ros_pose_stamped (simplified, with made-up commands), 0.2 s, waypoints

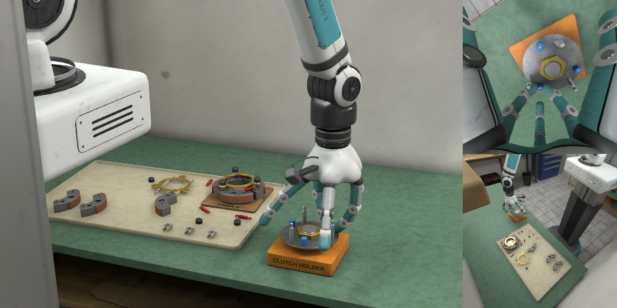R 551 -181 60, 0 0 -100, 94 34 0, 111, tips 0 -126 121, 111 -36 130, 7 11 148, -30 41 147, -11 -3 148. Base. Camera -559 -677 667, 79 49 -37, 52 -85 -2
pose: {position: {x: 0.5515, y: -0.1811, z: 0.0605}, orientation: {x: -0.575, y: -0.818, z: 0.002, w: 0.002}}
gripper: {position: 0.1105}
thumb: {thumb_x: 0.0000, thumb_y: -0.1262, thumb_z: 0.1211}
index: {index_x: 0.1108, index_y: -0.0361, index_z: 0.1298}
middle: {middle_x: 0.0066, middle_y: 0.0110, middle_z: 0.1481}
ring: {ring_x: -0.0297, ring_y: 0.0411, ring_z: 0.1468}
little: {little_x: -0.0111, little_y: -0.0034, little_z: 0.1475}
base: {forward: 0.0000, left: 0.0000, turn_left: 0.000}

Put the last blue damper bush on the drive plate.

pose: {position: {x: 0.5509, y: -0.1810, z: 0.0596}, orientation: {x: -0.575, y: -0.818, z: 0.002, w: 0.002}}
gripper: {position: 0.1125}
thumb: {thumb_x: 0.0000, thumb_y: -0.1258, thumb_z: 0.1216}
index: {index_x: 0.1109, index_y: -0.0362, index_z: 0.1296}
middle: {middle_x: 0.0086, middle_y: 0.0130, middle_z: 0.1481}
ring: {ring_x: -0.0294, ring_y: 0.0406, ring_z: 0.1467}
little: {little_x: -0.0141, little_y: -0.0044, little_z: 0.1475}
